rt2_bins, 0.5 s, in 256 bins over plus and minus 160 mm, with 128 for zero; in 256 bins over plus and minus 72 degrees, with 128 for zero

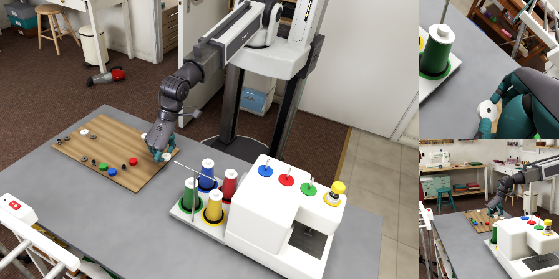R 684 46 113, -13 -1 -99, 99 11 -13, 8, tips 18 27 105, 18 67 105, 7 33 77, -8 30 70, -17 31 62. Base. Camera 1201 523 798, -65 -39 -65, -56 82 6

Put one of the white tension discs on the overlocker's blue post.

0 117 207 177 128 128 145 255 128 130 127 128 126 128 128 127 125 128 127 124 128 128 125 128 128 128
